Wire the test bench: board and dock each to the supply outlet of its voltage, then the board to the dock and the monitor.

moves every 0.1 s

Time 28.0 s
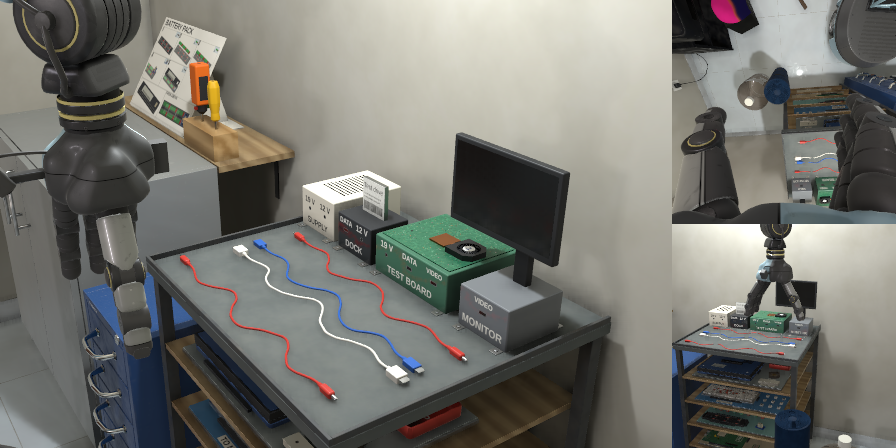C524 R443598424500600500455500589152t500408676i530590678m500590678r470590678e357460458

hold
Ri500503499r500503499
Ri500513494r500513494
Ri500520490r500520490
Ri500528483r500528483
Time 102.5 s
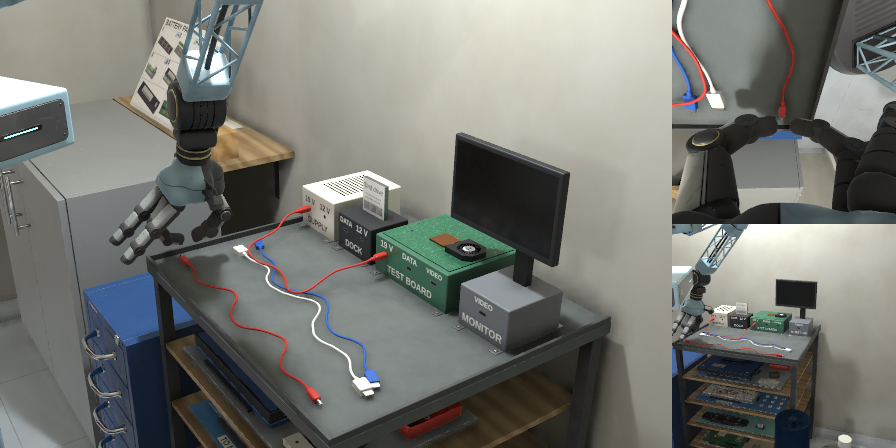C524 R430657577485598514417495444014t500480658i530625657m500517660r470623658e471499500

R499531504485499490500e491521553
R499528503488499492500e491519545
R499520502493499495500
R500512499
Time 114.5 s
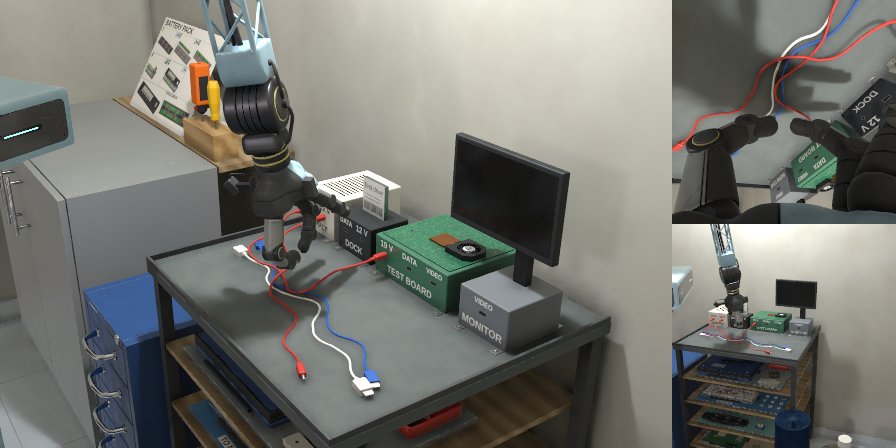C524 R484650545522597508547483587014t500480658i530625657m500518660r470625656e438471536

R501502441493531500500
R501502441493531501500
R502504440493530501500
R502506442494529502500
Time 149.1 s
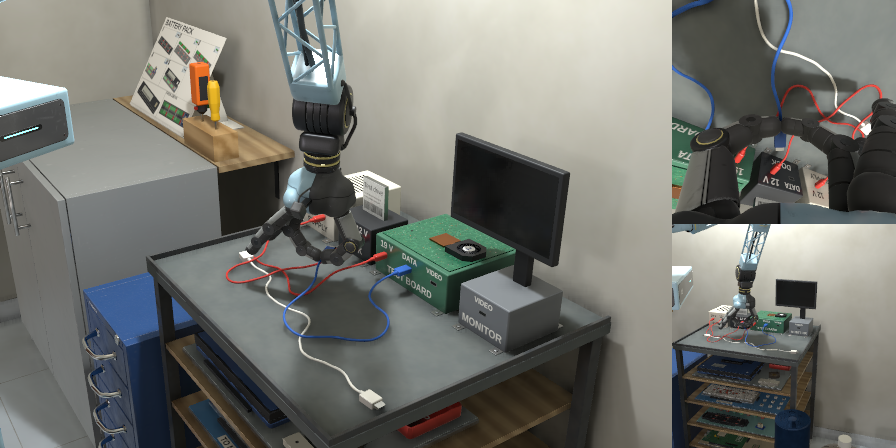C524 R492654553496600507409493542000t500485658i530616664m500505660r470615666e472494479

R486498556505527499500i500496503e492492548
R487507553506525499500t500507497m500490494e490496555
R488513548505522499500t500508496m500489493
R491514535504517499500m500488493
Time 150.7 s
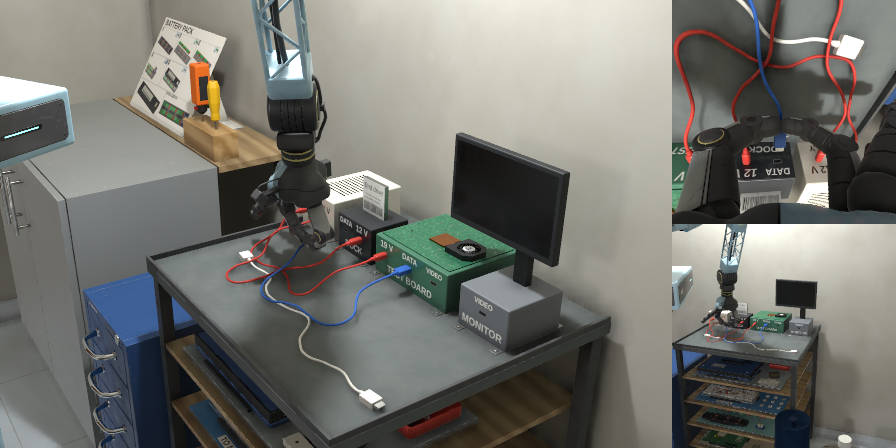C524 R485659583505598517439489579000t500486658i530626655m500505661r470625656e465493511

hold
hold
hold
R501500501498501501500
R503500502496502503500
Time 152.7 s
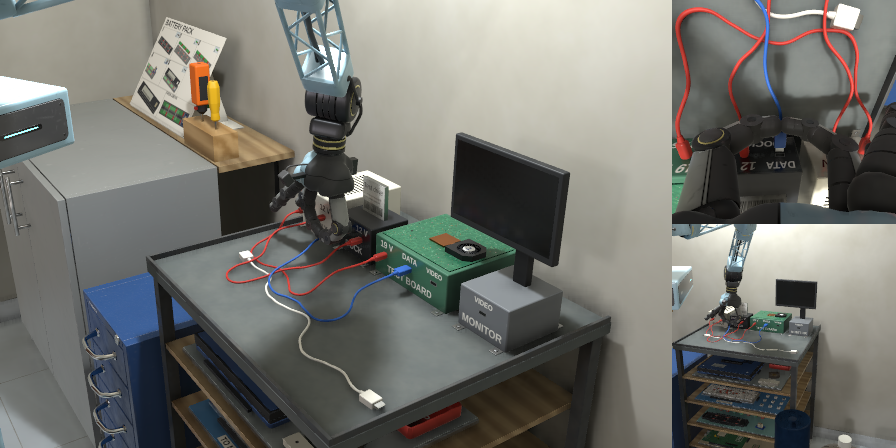C524 R492659588491599504444491582000t500486658i530626655m500505661r470626656e471508508

R505500503
R505500502501500501500
R504500502
R505499503501500500500
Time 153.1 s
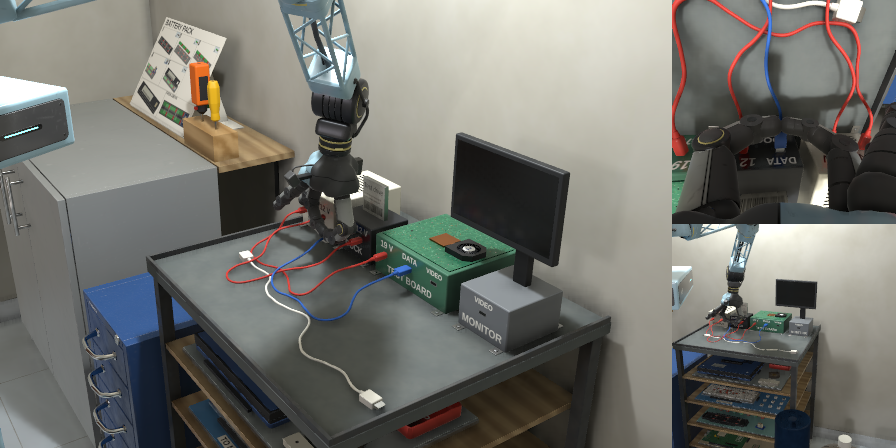C524 R494659589489599506443489582000t500486658i530626655m500505661r470626656e473511506

R505499505
R506499506500498500500
R507498507
R509498507501498499500
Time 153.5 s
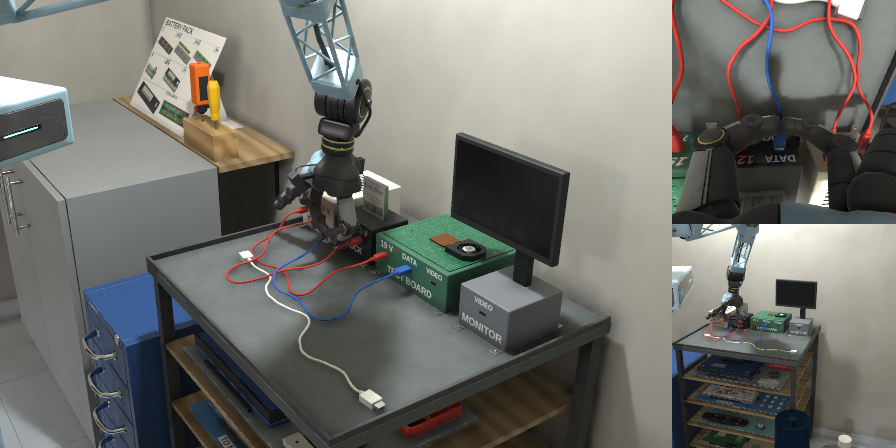C524 R495660590489599506442489581000t500486659i530626655m500505661r470626656e473512507

R509498507
R511498508r500501500
R513499509
R514499510
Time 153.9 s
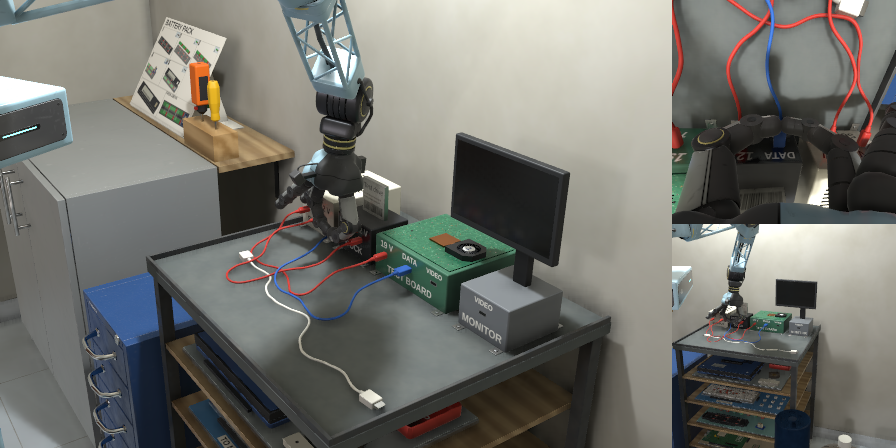C524 R495659591489599506441489580000t500485659i530626655m500505661r470627655e473513507

R515499510
hold
hold
R514499509
R512499508
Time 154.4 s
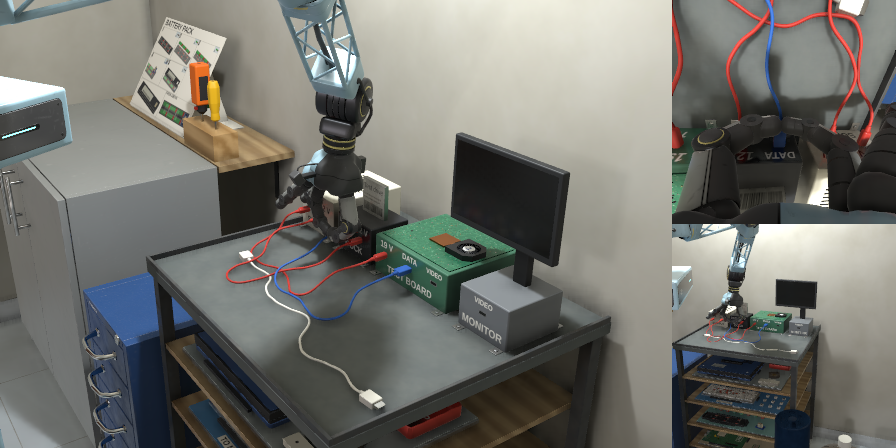C524 R495659591489599506441489580000t500485659i530626655m500505661r470627654e473513507

R510499507
R507499505
R504499503
R502499501
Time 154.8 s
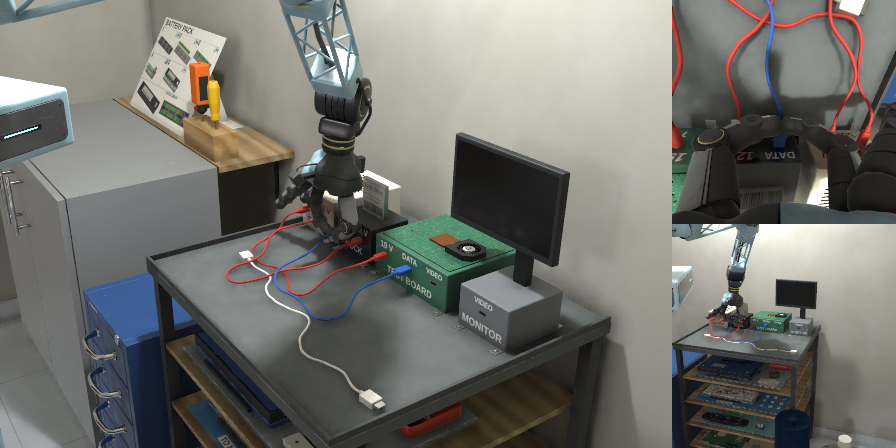C524 R495659591490599506441489580000t500485659i530626655m500505661r470627655e473512507

R500500500
R499500499
R499500499
hold
hold
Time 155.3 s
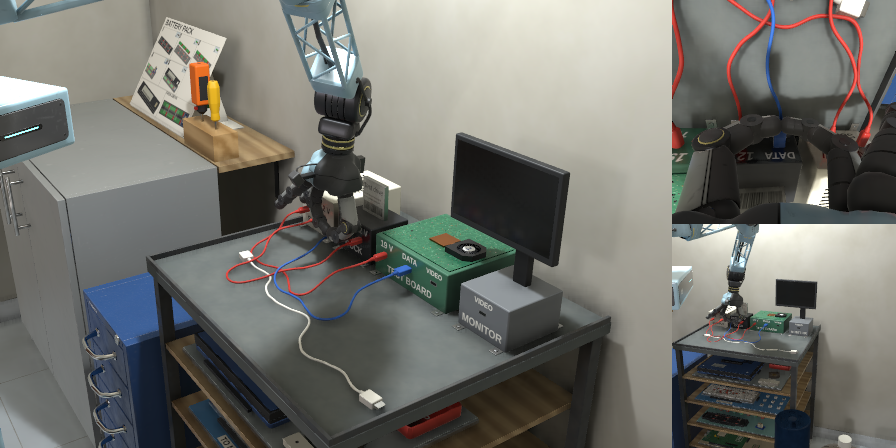C524 R495659590490599506441489580000t500486659i530626655m500505661r470627655e473511507

hold
Rt500504499i500498502m500503498r500498502
Rt500501499m500509498
Rt500497499m500514498
Rt500491499m500514499
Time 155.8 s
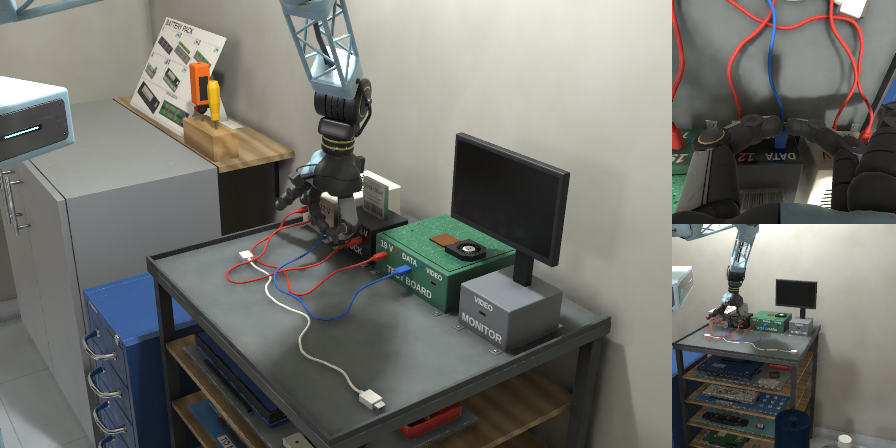C524 R495659590489599506441489580006t500485658i530625657m500515659r470625657e473511507

Rt500489499m500509500
Rt500490500m500504501
Rt500492500m500500501
Rt500493501
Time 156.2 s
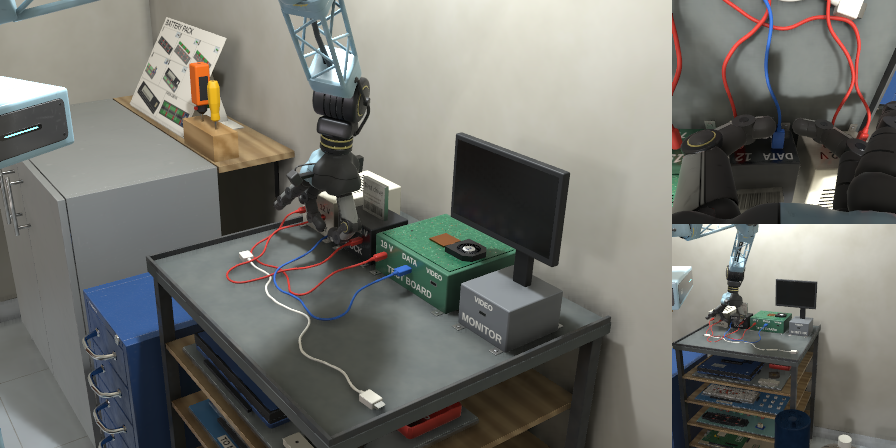C524 R494659591490599506441489580020t500477656i530624657m500521660r470625657e472511507

R501500498
R500497497t500495502
R499493495t500496503
R497486489500502500500t500498502
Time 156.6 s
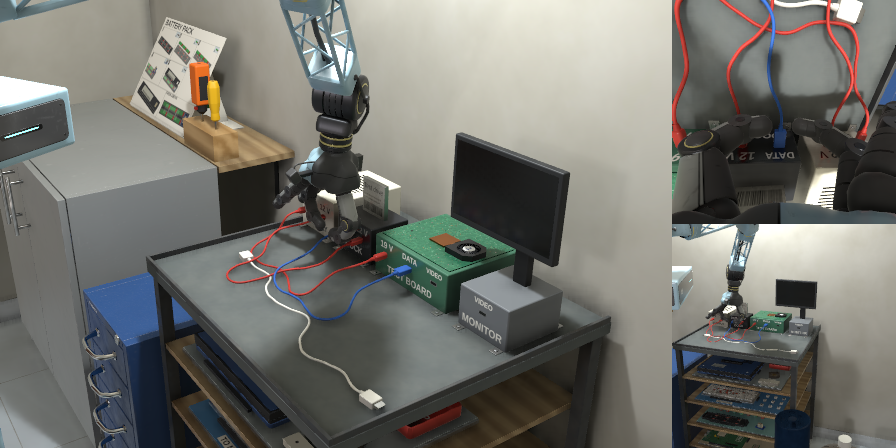C524 R494658589490599506441489580024t500473657i530624657m500520660r470625657e472509506

R495481481500506499500t500503501
R497484466501512498500t500504500e496469476
R502489451501518497500t500504499
R506494442501522496500
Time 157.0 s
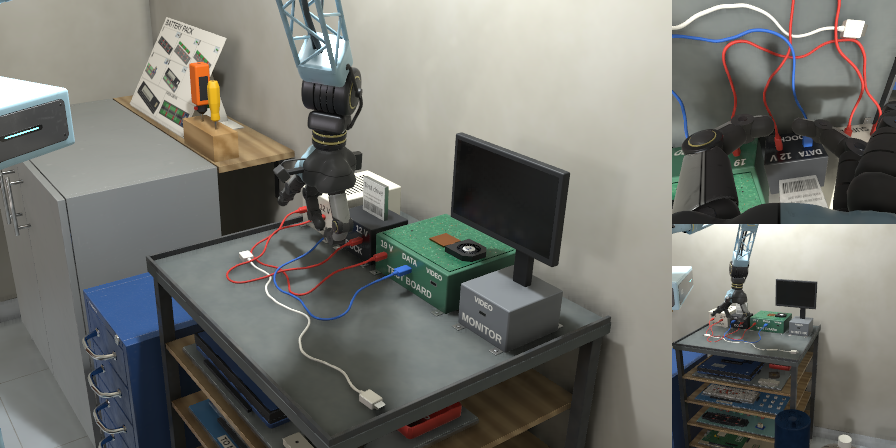C524 R494651572496599509459490591021t500476658i530624657m500520660r470625657e470496498

R507497440501523496500
R507499440500523496500t500501500
R509500439500524495500
R509499440499524495500
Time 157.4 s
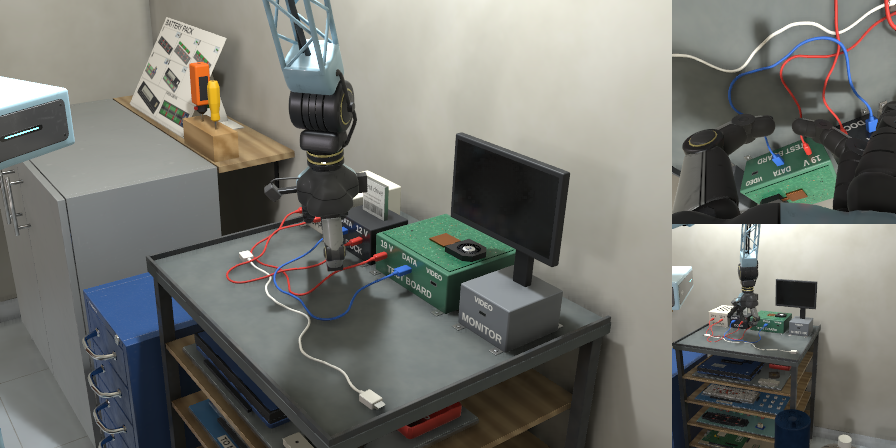C524 R498651546506599510493491599020t500477658i530624657m500520660r470625657e464482493

R508499440498524495500
R508500440498524495500
R508500441498524495500
R509500441497523496500
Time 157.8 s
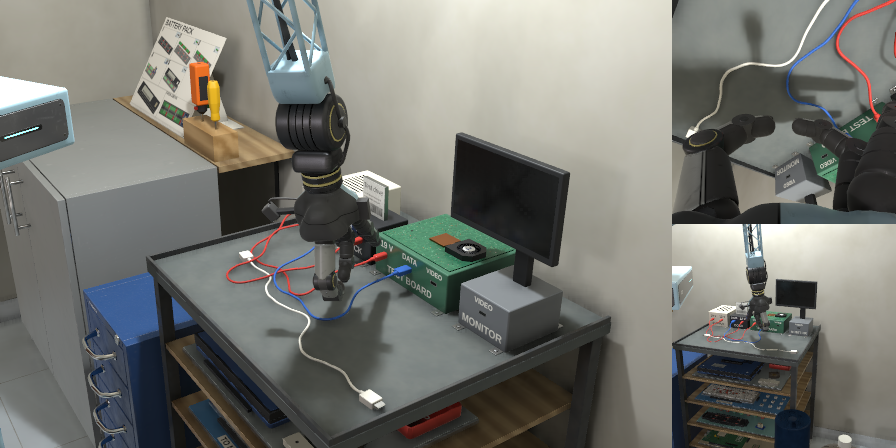C524 R501651520516599504529492595020t500477658i530624657m500520660r470625657e458473499

R509501441496523496500
R509503440496524496500
R509504442495524496500
R509505443495522497500
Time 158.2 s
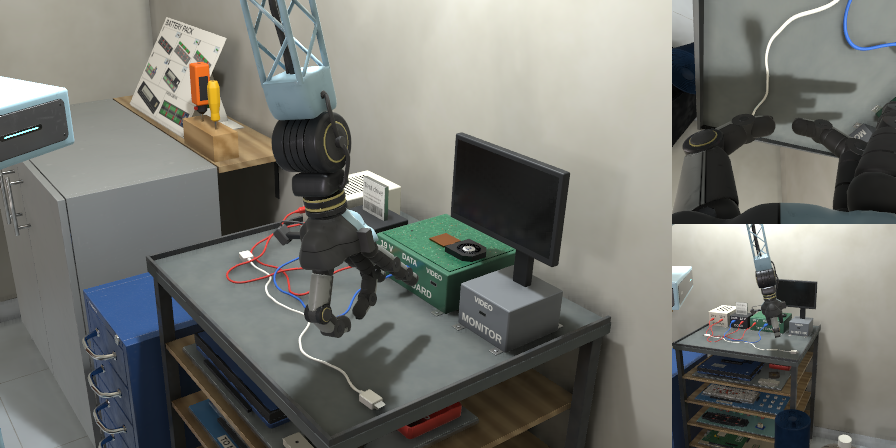C524 R505652494520598492560494579020t500477658i530624657m500520660r470625657e457473505

R508505448495520497500
R506505461496516498500
R504503476497510499500
R501502489
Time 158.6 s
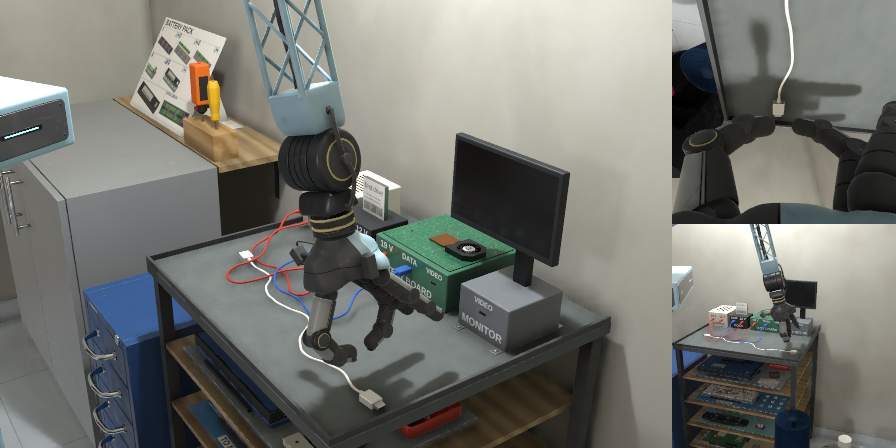C524 R508653479520597484575495566020t500477658i530624657m500520660r470625657e459477505

R500501496499501500500
hold
hold
hold
hold
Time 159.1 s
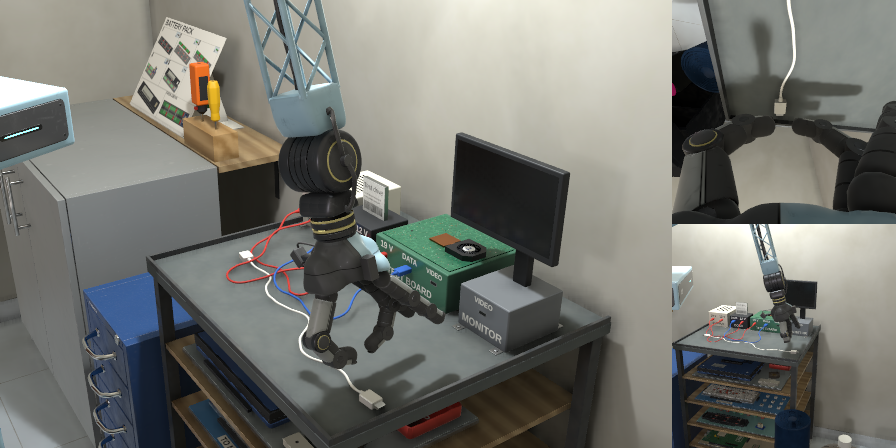C524 R508654479520597483575496565020t500477658i530624657m500520660r470625657e459477505

R500506500503500502500
R500513499505500504500
R500516496507500506500
R499517498508500507500e516511438
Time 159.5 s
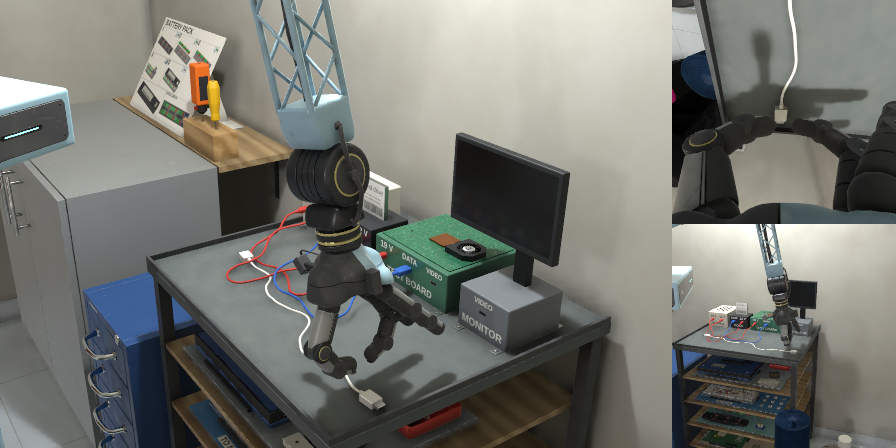C524 R508658479516598488576496565020t500477658i530624657m500520660r470625657e463479492

R500516498508500506500
R500517498508500506500
R501517498507499505500
R500517498506499504500
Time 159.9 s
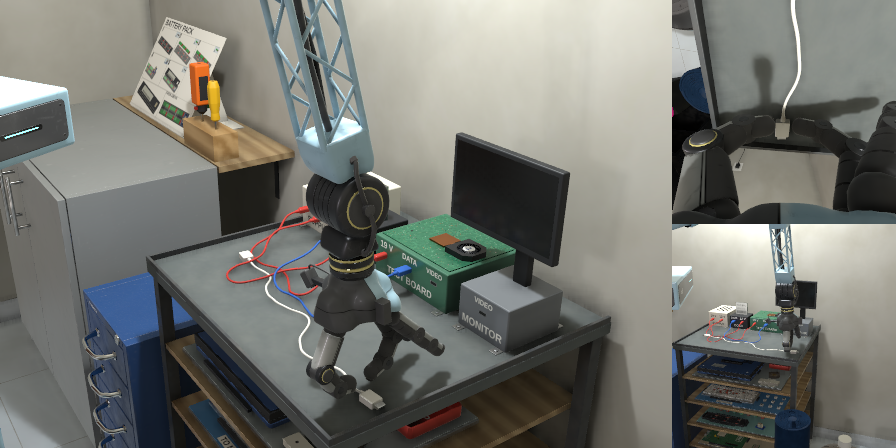C524 R507666478506600499576496565020t500477658i530624657m500520660r470625657e469486469

R500514499504500503500
R500509500
R500504500
hold
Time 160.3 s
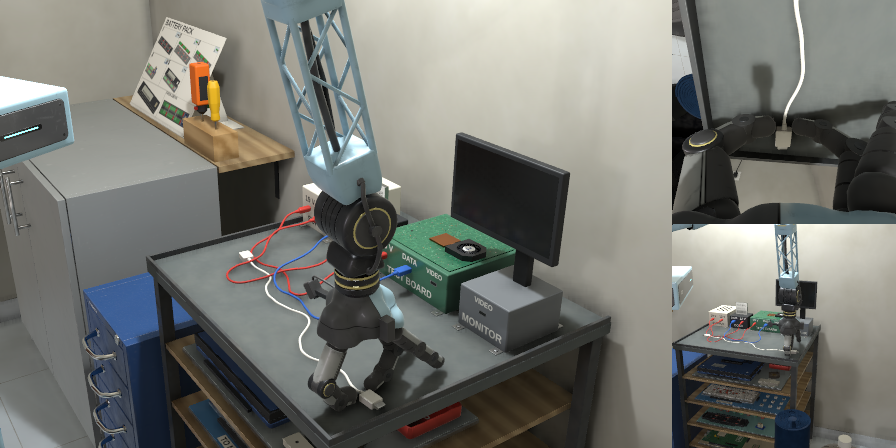C524 R507670478503600502576496565019t500477657i530624657m500520660r470625657e470491463

hold
R499502501t500501501m500498500
R499502502t500504501m500495500
hold
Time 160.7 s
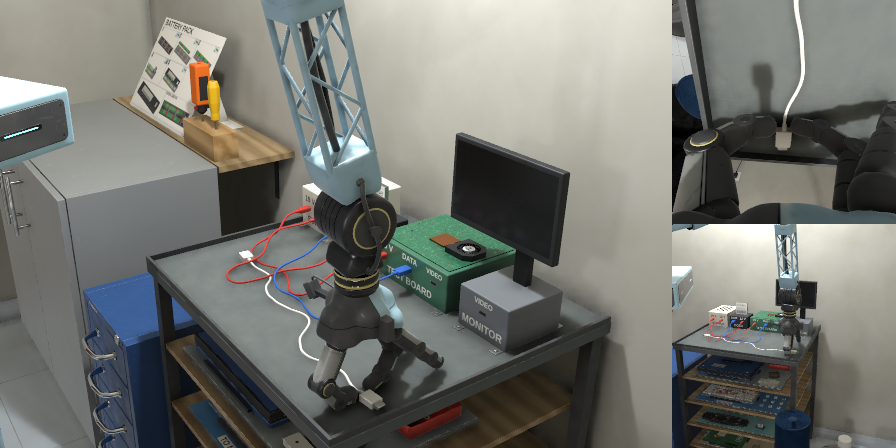C524 R507670478503600503576496565014t500480657i530624657m500517660r470625657e470491463

Rm500495500
Rt500503501m500495500
Rm500495500
Rt500503501m500495500
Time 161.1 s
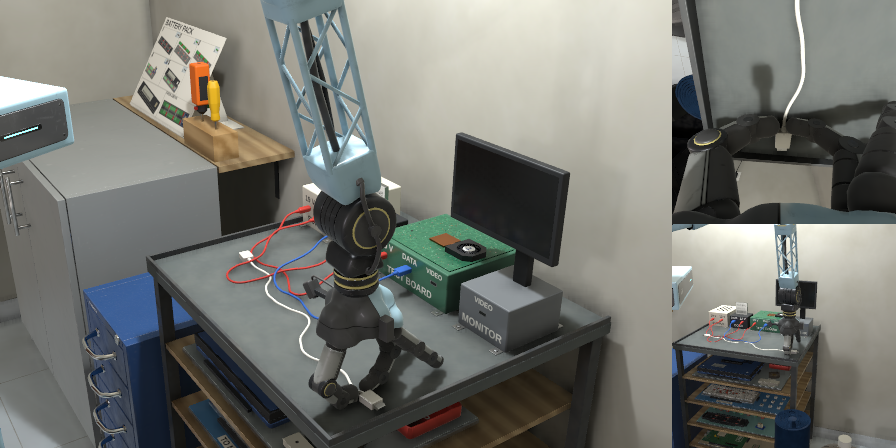C524 R507670478503600503576496565007t500482657i530624657m500512660r470625657e470491463

Rt500503501m500495500
Rt500504501m500495500
hold
R500500501t500504501m500499500
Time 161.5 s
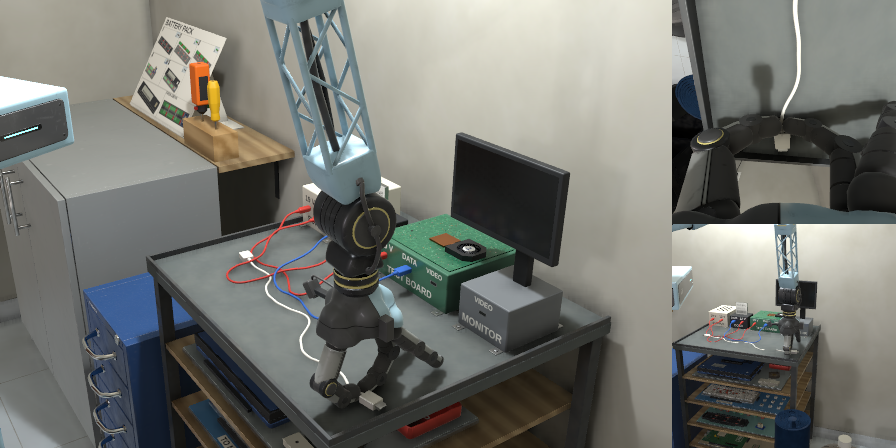C524 R507669478503600503576496565000t500485658i530624657m500508661r470625657e470491463

R500498500t500502499i500499501m500494497r500499501
R502493497t500502498i500498502r500498502
R506486492t500502498i500497502m500493496r500497503
R511483483499500499500i500497502r500497503
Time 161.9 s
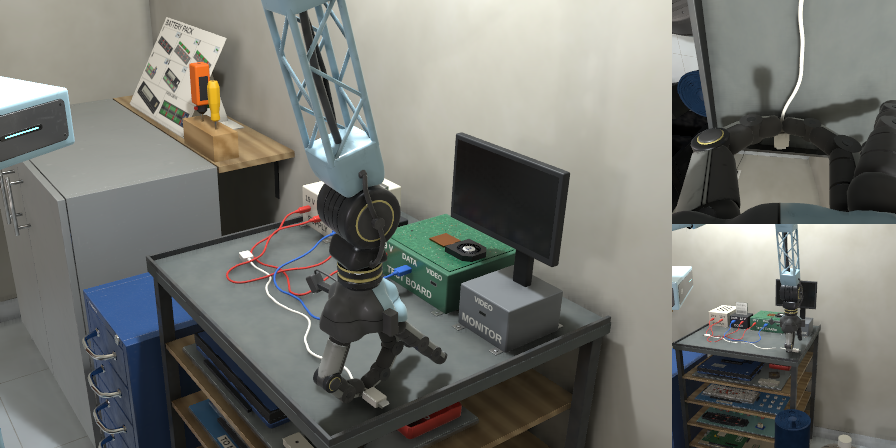C524 R508666477503600503576496565000t500485658i530622659m500507661r470623659e469488461

R516483474499501498500i500497502r500497502
R519487465498501498500i500495504r500497502
R522489457497502497500i500495504
R523491454497501496500r500502498
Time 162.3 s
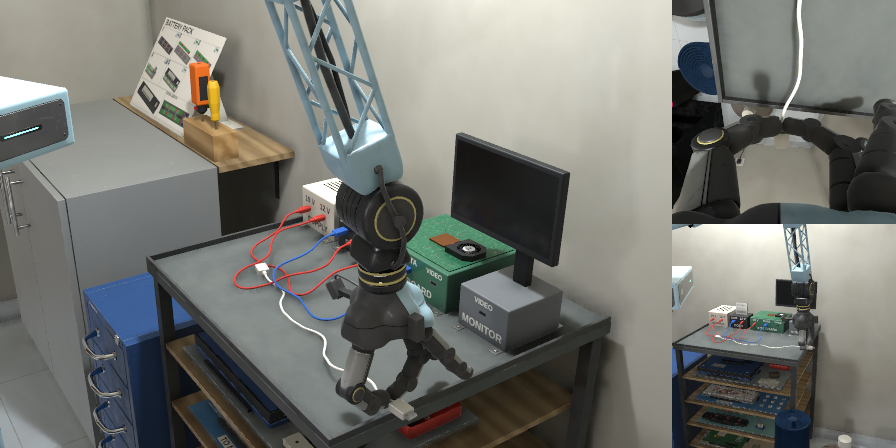C524 R518660460507600499577495564000t500485658i530617663m500507660r470614666e466485453

R524491454497500496500i500497502
R524493453496495497500
R524494453496489497500
R525495454497483497500
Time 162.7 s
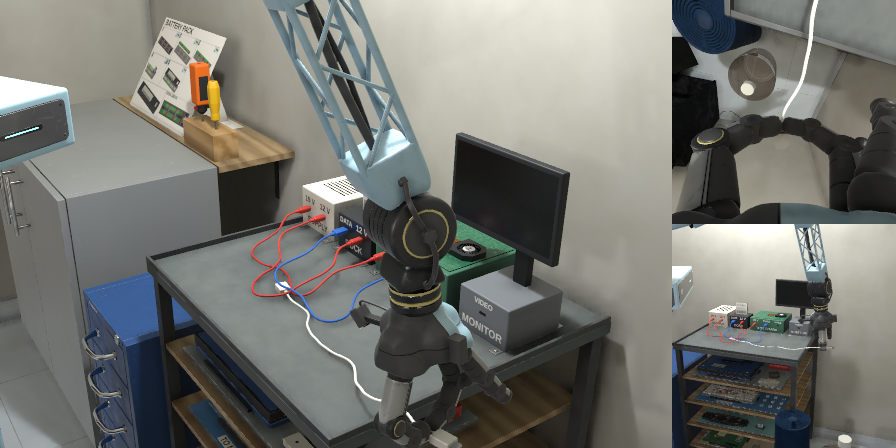C524 R529657440512599495569495572000t500485658i530614665m500507660r470614666e464487441

R525496453497479497500i500501500
R525497453498476496500i500501499
R525497454498476496500i500501499r500506495
R526497455498476496500i500501499
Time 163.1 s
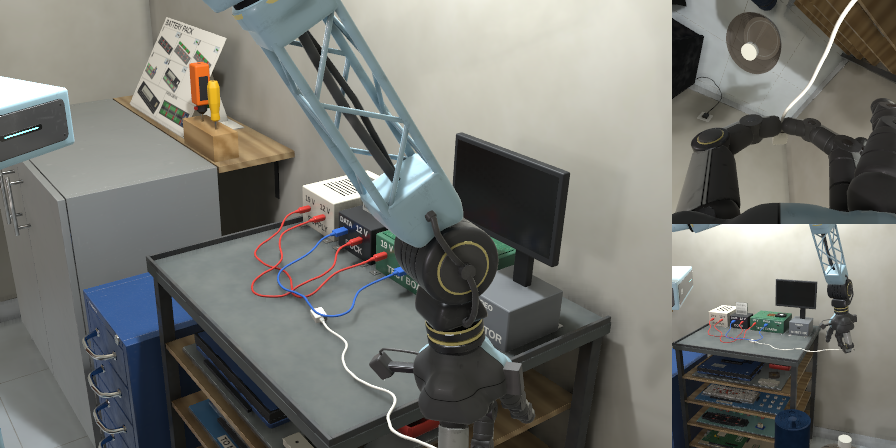C524 R540656420518598498539495592000t500485658i530615664m500507660r470615666e459494419

R529497459499474496500i500502499
R533497469500473497500
R536496478500473498500r500505496
R538496493500471499500
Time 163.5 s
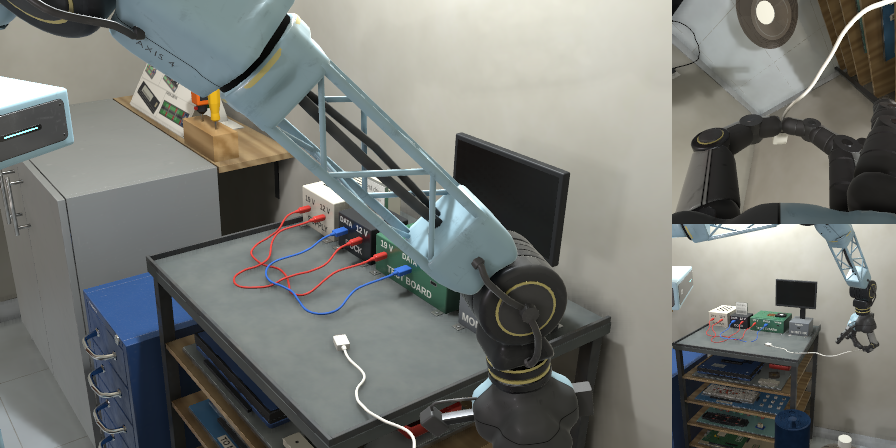C524 R553654409520598504504495600000t500485658i530617663m500507660r470616665e452510399

R537497507500469499500
R530497524500470499500i500501499
R522497539499472499500
R511497548499476499500
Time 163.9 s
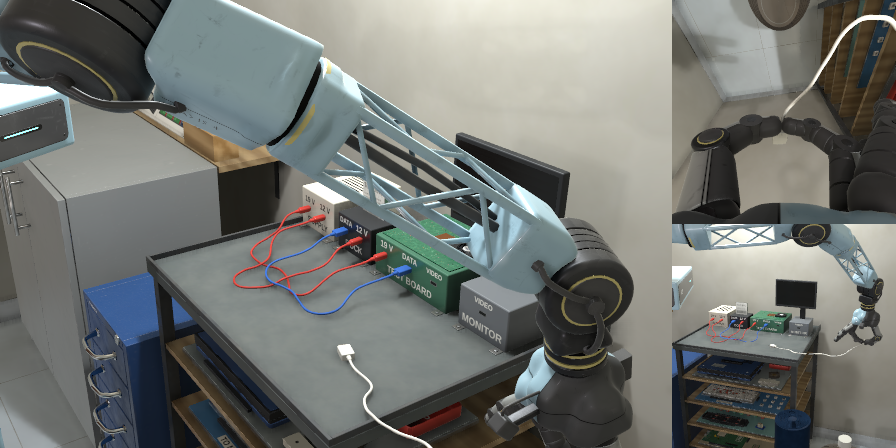C524 R566653420516598514456495590000t500485658i530618663m500507660r470619662e456525400

R501498550499480500500
R491499549499485501500
R485499550499488501500
R482499550499490501500
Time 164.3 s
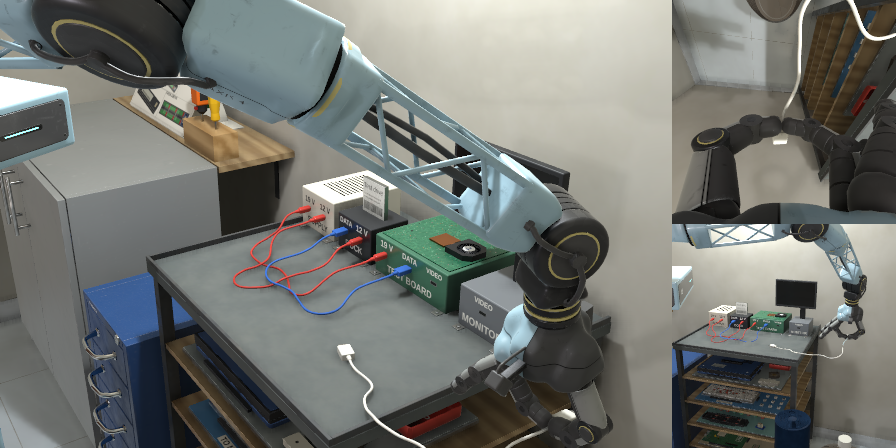C524 R562652442512598515437496578000t500485658i530618663m500507660r470619662e460522406

R481500550499490502500i500499501
R481500550499491502500i500498502r500501499
R481501551499493502500e508492517
R480500552500497502500r500500499e509491520
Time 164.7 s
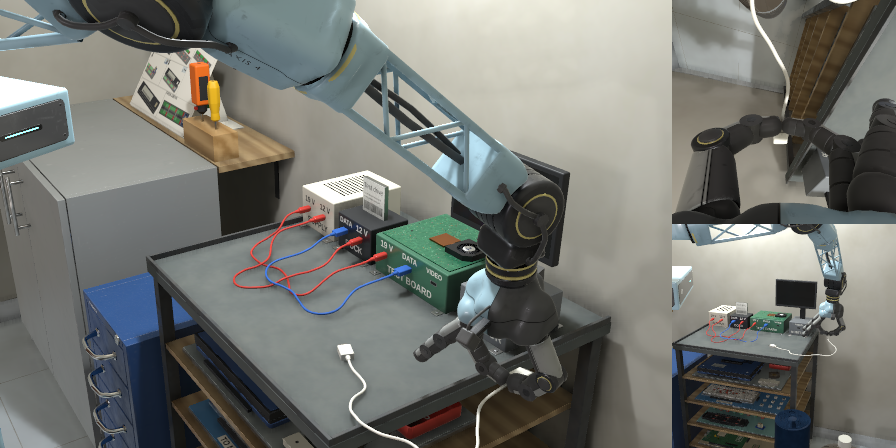C524 R553653464508599514429495570000t500485658i530617664m500507660r470618663e463516414

R479500554501501503500i500501499r500501499
R478500556501505503500
R478501558502507502500
R479506555502507502500i500499500
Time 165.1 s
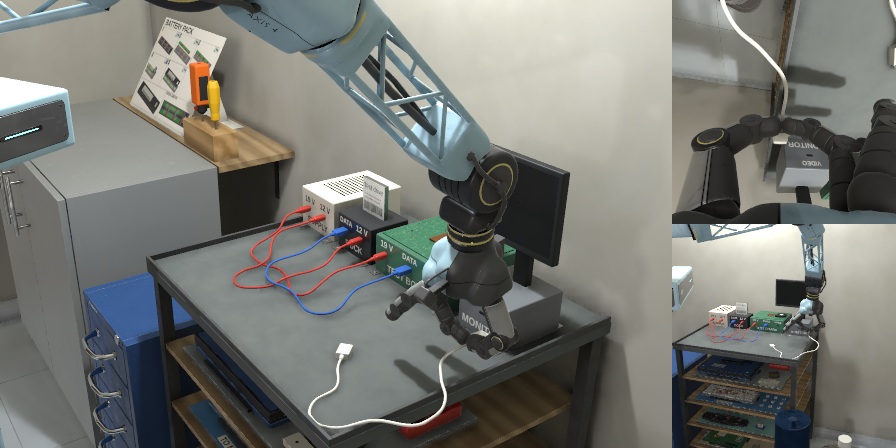C524 R544653488506599515435492575000t500485658i530617663m500507660r470615665e468510426

R480513550502507502500r500504496
R486515538501506501500
R491513525i500501499r500505496
R495508512501501501500
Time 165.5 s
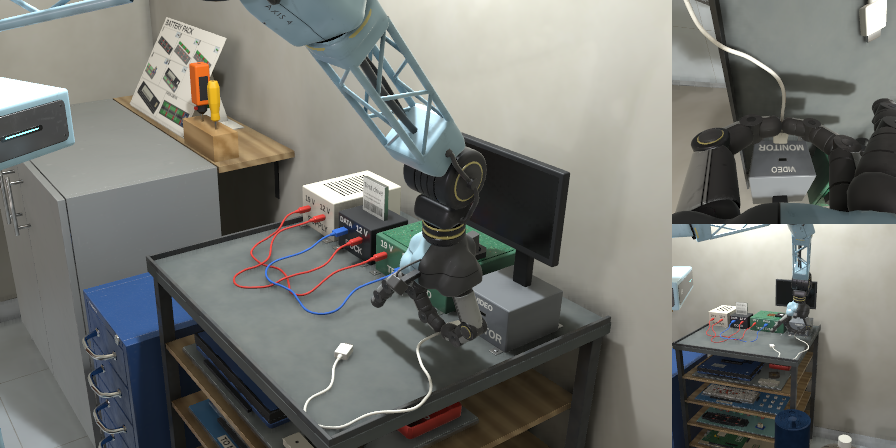C524 R539659503506599516440491579000t500485658i530616663m500507660r470616664e472509438

hold
R500500500
Ri500499501r500500499
hold
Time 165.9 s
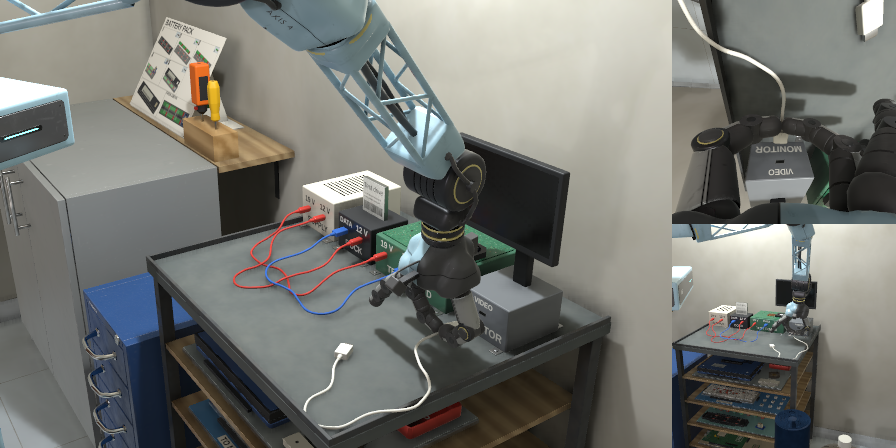C524 R538660504505598517440489580000t500485658i530616663m500507660r470618663e472510438

Ri500498502
Ri500510492r500507494
Rr500507494
Rr500507494
